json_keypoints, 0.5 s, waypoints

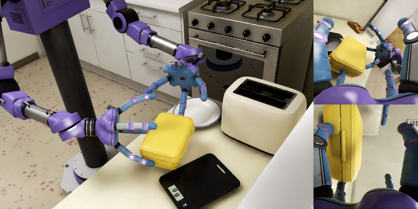R 742 -294 153, 83 54 -16, 47 -52 71, 195, tips 0 -109 179, 109 0 179, 0 110 179, -111 0 178. L 746 -146 191, 21 -98 -4, -9 -6 99, 195, tips 0 110 179, 110 0 179, 1 -114 177, -110 0 179. Camera 1239 -896 832, -49 64 -60, 84 54 -11
{"right": {"points": [642.7, -358.0, 171.4, 691.4, -237.4, 76.0, 793.0, -349.6, 229.3], "thumb": [0.0, -108.8, 178.7], "index": [109.4, 0.1, 178.8], "middle": [0.0, 109.6, 179.0], "ring": [-111.5, -0.3, 178.2]}, "left": {"points": [721.0, -29.2, 196.1, 736.6, -152.7, 298.5, 756.3, -140.0, 84.4], "thumb": [0.0, 109.9, 178.8], "index": [109.8, 0.0, 178.8], "middle": [1.0, -113.9, 176.7], "ring": [-109.8, 0.0, 178.8]}}

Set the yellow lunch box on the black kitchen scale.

{"right": {"points": [718.6, -383.2, 167.3, 757.3, -256.5, 75.4, 867.4, -363.8, 226.3], "thumb": [0.0, -107.6, 180.1], "index": [109.3, 0.2, 179.4], "middle": [0.0, 110.2, 178.7], "ring": [-88.2, -5.9, 184.3]}, "left": {"points": [751.1, -62.7, 187.8, 792.8, -173.7, 291.5, 810.9, -169.2, 88.4], "thumb": [0.0, 109.8, 178.8], "index": [109.9, 0.0, 178.8], "middle": [-1.9, -94.9, 183.8], "ring": [-109.9, 0.0, 178.8]}}
